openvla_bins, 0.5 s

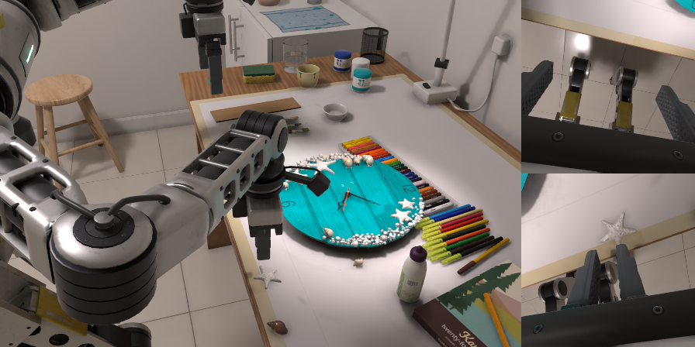R 3 118 749, 1 81 58, 11 57 -81, 19. L -94 -187 871, 1 82 58, 26 56 -79, 110. Camera 589, -1 -82 -58

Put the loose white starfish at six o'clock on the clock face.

123 128 116 128 125 126 148 128 128 128 128 128 128 255
